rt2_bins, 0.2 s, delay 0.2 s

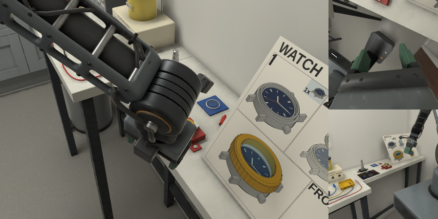R 500 -145 145, 6 42 -91, 66 -70 -28, 74. Camera 386 -519 578, 24 70 -67, 95 -32 1

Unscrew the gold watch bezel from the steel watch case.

0 154 158 114 101 132 135 62
